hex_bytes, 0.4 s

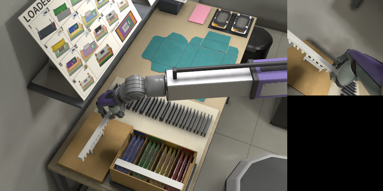R -140 1052 764, 0 100 0, -91 0 40, 12, tips 15 35 121, 24 62 122, 5 61 122, -8 28 66, -16 31 57. Base. Camera 1205, 0 77 63, 100 0 0

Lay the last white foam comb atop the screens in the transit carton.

8486C774E7FF7FC4E9FFF8008008007FC7F37F580080080080280F7EA800800800800800800
